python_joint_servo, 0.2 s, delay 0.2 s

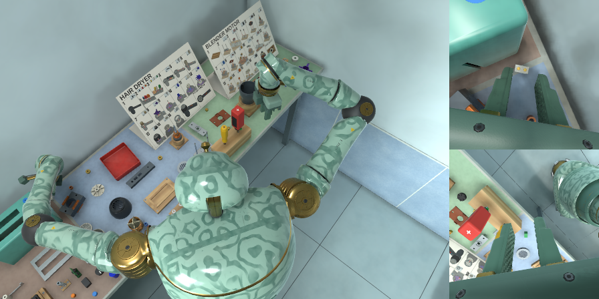R joints 133 59 -94 113 -113 135 -82, 399 -278 1162, 0 0 -100, -100 1 0, 25. L joints 90 61 -100 66 90 -88 124, 537 600 871, 5 47 -88, 99 -11 0, 28. Torso joints 295. Base. Camera -180 38 2029, 49 -13 -86, -33 -94 -4
right.servo_j([2.330, 1.032, -1.642, 1.976, -1.971, 2.348, -1.434])
right.gripper.move(0.025)
left.servo_j([1.575, 1.060, -1.750, 1.158, 1.564, -1.534, 2.160])
left.gripper.move(0.028)
torso.move(0.295)
base.move(0.000, 0.000, 0.000)

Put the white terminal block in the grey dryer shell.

right.servo_j([2.327, 1.032, -1.642, 1.977, -1.971, 2.346, -1.432])
left.servo_j([1.504, 0.995, -1.788, 1.006, 1.548, -1.389, 2.086])
torso.move(0.296)
